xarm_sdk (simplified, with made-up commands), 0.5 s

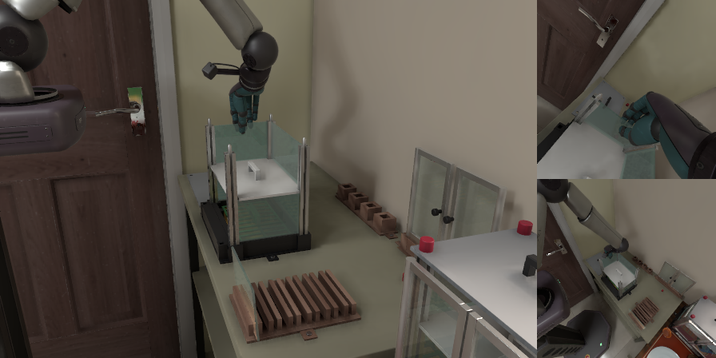R 503 134 227, 4 12 -99, -4 99 12, 2, tips 15 40 124, 21 58 126, 3 57 126, -13 58 122, -28 70 109. Base. Camera 245 -941 506, 27 90 -35, 96 -29 -1
arm.set_servo_cartesian([503.5, 133.6, 227.1, 173.1, 2.6, -178.2])
arm.set_gripper_position(20)
arm.move_thumb(14.8, 40.3, 124.2)
arm.move_index(20.8, 57.7, 125.9)
arm.move_middle(3.4, 57.5, 126.0)
arm.move_ring(-12.7, 57.7, 122.2)
arm.move_little(-27.6, 70.0, 109.4)
base.move(0.0, 0.0, 0.0)

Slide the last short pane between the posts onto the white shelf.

arm.set_servo_cartesian([500.2, 121.3, 282.2, 173.2, 2.5, -180.2])
arm.set_gripper_position(135)
arm.move_thumb(14.8, 31.9, 124.1)
arm.move_index(20.8, 61.8, 125.9)
arm.move_middle(3.8, 62.7, 125.6)
arm.move_ring(-12.7, 62.5, 121.2)
arm.move_little(-27.8, 67.3, 109.5)
base.move(0.0, -0.1, 0.0)
